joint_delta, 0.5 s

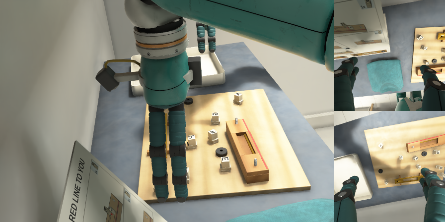R joints 139 70 -85 95 -65 98 146, 509 -186 227, 0 0 -100, 0 100 0, 126, tips 0 -75 146, 12 74 147, -12 74 147. L joints 143 75 -96 86 -65 97 -50, 547 266 227, 0 0 -100, 0 -100 0, 126, tips 0 75 145, 12 -74 147, -12 -74 147. Torso joints 364. Base. Camera 485 659 526, 15 -85 -51, -99 -10 -11

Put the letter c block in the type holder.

R408589502676443410395469t500518500i500478500m500478500 L447403492472487423634469t500482500i500522500m500522500 B500500500
